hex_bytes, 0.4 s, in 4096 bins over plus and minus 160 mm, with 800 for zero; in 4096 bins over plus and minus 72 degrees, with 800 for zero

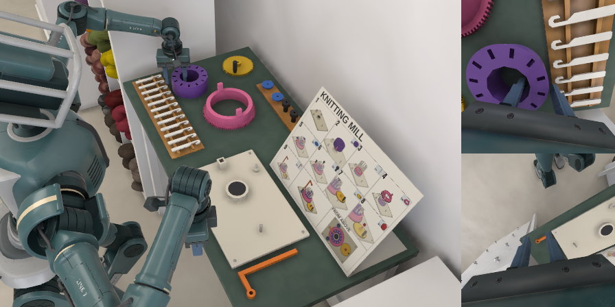R -76 919 562, 0 100 0, -12 -1 99, 31. L -196 1108 1346, 1 100 0, -100 1 -3, 52. Base. Camera 1143, 0 74 67, 100 0 0

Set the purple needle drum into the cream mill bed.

800800800800800800B8E7FE7FF7F87FF80E800F28800800800
